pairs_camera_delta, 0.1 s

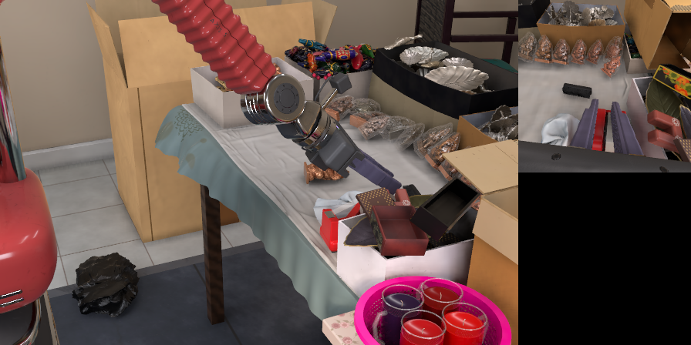R 223 15 1123, 74 46 49, 24 50 -83, 22. Camera 610, -1 -90 -44

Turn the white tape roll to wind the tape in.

position x=-1 y=-10 z=+0 rotation rx=+0.0 ry=-0.1 rz=+0.3 grip=-1
